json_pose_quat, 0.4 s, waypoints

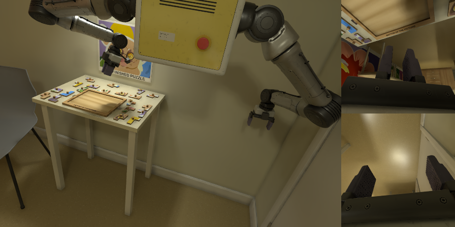R 325 -442 808, 0 0 -100, 0 -100 0, 94. L 238 408 958, -28 26 -92, -67 -75 0, 22. Base. Camera -719 -86 1340, 87 11 -49, 21 -97 14
{"right": {"position": [0.325, -0.442, 0.808], "rotation": [0.001, 1.000, 0.001, 0.000], "gripper": 0.094}, "left": {"position": [0.238, 0.408, 0.958], "rotation": [0.070, -0.917, 0.349, 0.182], "gripper": 0.022}, "base": [0.000, 0.000, 0.000]}

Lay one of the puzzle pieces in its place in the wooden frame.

{"right": {"position": [0.325, -0.442, 0.807]}, "left": {"position": [0.295, 0.467, 0.922], "rotation": [0.072, -0.838, 0.528, 0.115]}, "base": [0.000, 0.000, -0.001]}
